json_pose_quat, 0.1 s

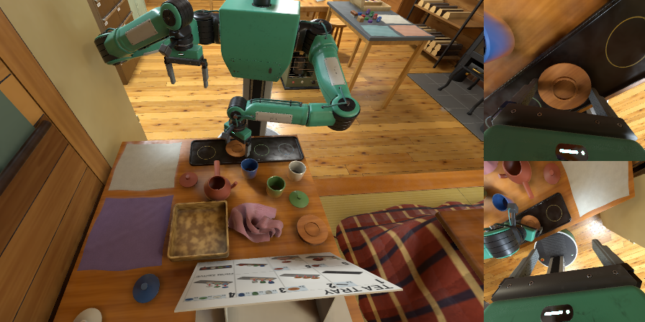R 461 -198 313, 0 0 -100, 0 -100 0, 110. L 474 -20 27, -1 0 -100, -50 -87 0, 102. Base. Camera 1134 102 725, -64 -10 -76, -17 98 2
{"right": {"position": [0.461, -0.198, 0.313], "rotation": [0.000, -1.000, 0.000, 0.001], "gripper": 0.110}, "left": {"position": [0.474, -0.020, 0.027], "rotation": [0.001, 0.966, -0.259, -0.004], "gripper": 0.102}, "base": [0.000, 0.000, 0.000]}

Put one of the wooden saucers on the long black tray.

{"right": {"rotation": [0.000, -1.000, 0.000, 0.000]}, "left": {"position": [0.473, -0.020, 0.025], "rotation": [0.001, 0.966, -0.259, -0.003], "gripper": 0.100}}
